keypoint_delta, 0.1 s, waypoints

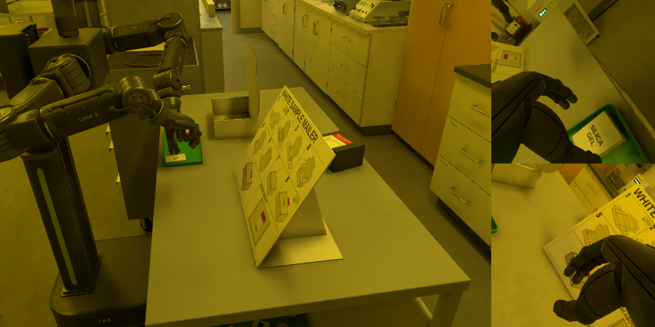R -168 465 931, 8 100 4, 83 -9 55, 28, tips 12 19 104, 20 60 105, 5 59 105, -8 34 56, -18 33 50. L -241 561 1127, 1 100 0, -25 0 97, 65, tips 13 0 104, 20 -78 105, 6 -78 105, -8 -34 55, -18 -33 50. Base. Camera 621, -1 49 87, 100 2 0

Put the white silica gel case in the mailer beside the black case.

R499500499499501498506499503t500500500m500500500r500500499l500500499 L498516510500501505502501496t500500500i500500500m500500500r500500499l500500500 B500500500
